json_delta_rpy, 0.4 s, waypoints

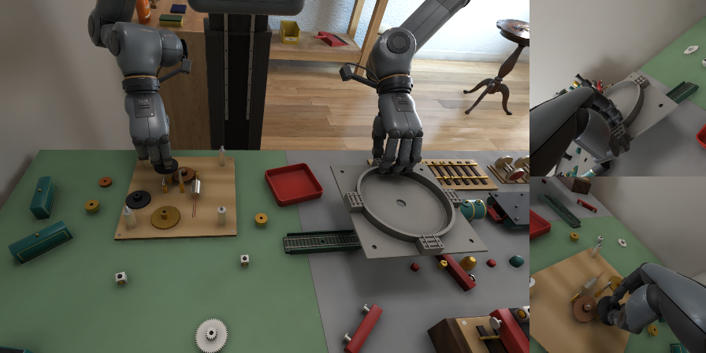R 421 -209 75, 0 0 -100, 100 10 0, 1, tips 16 34 123, 25 59 125, 6 44 68, -13 40 60. L 519 226 124, 25 -1 -97, -97 7 -25, 20, tips 16 -26 123, 25 -62 125, 6 -62 125, -14 -67 121. Base. Camera 903 -113 510, -68 18 -71, 17 98 9

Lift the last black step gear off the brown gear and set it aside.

{"right": {"position": {"x": -3.3, "y": -40.1, "z": 13.5}, "rotation": {"roll": 0.0, "pitch": 0.4, "yaw": 11.1}, "grip": 0.00, "thumb": {"thumb_x": 2.3, "thumb_y": 8.7, "thumb_z": -2.2}, "index": {"index_x": -0.9, "index_y": -9.5, "index_z": -3.4}, "middle": {"middle_x": 0.0, "middle_y": 0.0, "middle_z": -3.6}, "ring": {"ring_x": 0.0, "ring_y": 1.0, "ring_z": -2.0}}, "left": {"position": {"x": 0.0, "y": -0.1, "z": 1.2}, "rotation": {"roll": 0.0, "pitch": -0.5, "yaw": 0.0}, "grip": 0.05, "thumb": {"thumb_x": 4.9, "thumb_y": -38.1, "thumb_z": -16.0}, "index": {"index_x": -2.0, "index_y": 23.2, "index_z": -10.2}, "middle": {"middle_x": 0.0, "middle_y": 12.9, "middle_z": -6.0}, "ring": {"ring_x": 1.0, "ring_y": 6.9, "ring_z": -2.1}}}
